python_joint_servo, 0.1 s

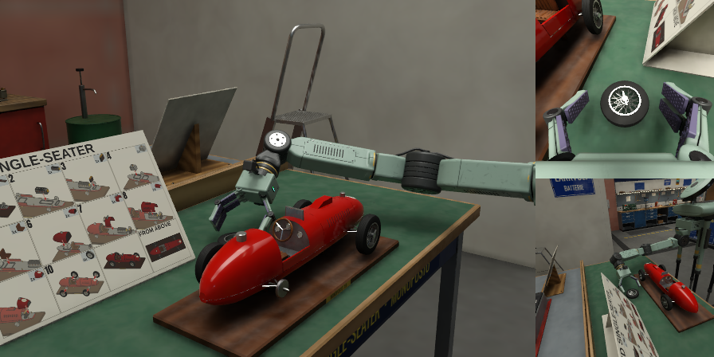R joints 7 82 -65 44 116 -78 112, 869 353 41, -14 80 -58, 99 17 0, 108. Torso joints 607. Base. Camera 106 1239 508, 58 -76 -29, -80 -60 -1
arm.servo_j([0.117, 1.433, -1.137, 0.760, 2.031, -1.364, 1.960])
arm.gripper.move(0.108)
torso.move(0.607)
base.move(0.000, 0.000, 0.000)

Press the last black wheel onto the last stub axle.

arm.servo_j([0.108, 1.412, -1.138, 0.753, 2.020, -1.355, 1.950])
